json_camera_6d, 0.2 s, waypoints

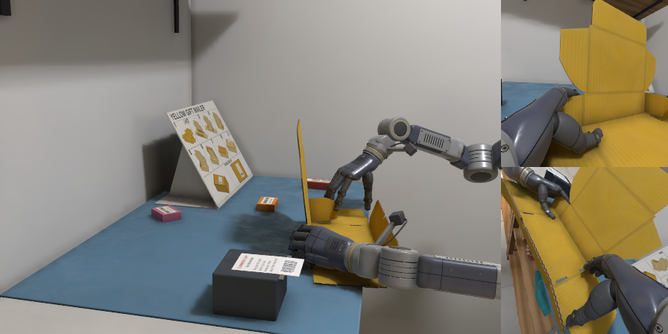R 265 101 1394, -13 98 16, -88 -4 -47, 91, tips 15 -6 125, 23 101 125, 3 100 125, -12 100 122, -28 100 105. L 140 177 1157, -17 33 93, 85 52 -3, 54, tips 29 -19 123, 23 -92 125, 4 -84 125, -12 -84 122, -27 -83 109. Base. Camera 1253, 1 -98 -21
{"right": {"position": [0.265, 0.101, 1.394], "rotation": [0.458, 0.197, -0.867, -0.880, -0.037, -0.473], "gripper": 0.091, "thumb": [0.015, -0.006, 0.125], "index": [0.023, 0.101, 0.125], "middle": [0.003, 0.100, 0.125], "ring": [-0.012, 0.100, 0.122], "little": [-0.028, 0.100, 0.105]}, "left": {"position": [0.140, 0.177, 1.157], "rotation": [0.495, -0.786, 0.370, 0.853, 0.522, -0.033], "gripper": 0.054, "thumb": [0.029, -0.019, 0.123], "index": [0.023, -0.092, 0.125], "middle": [0.004, -0.084, 0.125], "ring": [-0.012, -0.084, 0.122], "little": [-0.027, -0.083, 0.109]}, "base": [0.000, 0.000, 0.000]}

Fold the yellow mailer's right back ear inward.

{"right": {"position": [0.259, 0.109, 1.366], "rotation": [0.330, 0.201, -0.922, -0.929, -0.106, -0.355], "gripper": 0.091, "thumb": [0.016, -0.006, 0.125], "index": [0.021, 0.099, 0.125], "middle": [0.006, 0.102, 0.125], "ring": [-0.012, 0.100, 0.122], "little": [-0.028, 0.099, 0.105]}, "left": {"position": [0.143, 0.193, 1.166], "rotation": [0.495, -0.785, 0.373, 0.854, 0.519, -0.041], "gripper": 0.060, "thumb": [0.016, -0.010, 0.125], "index": [0.021, -0.086, 0.126], "middle": [0.004, -0.084, 0.125], "ring": [-0.012, -0.084, 0.122], "little": [-0.027, -0.083, 0.109]}, "base": [0.000, 0.000, 0.000]}
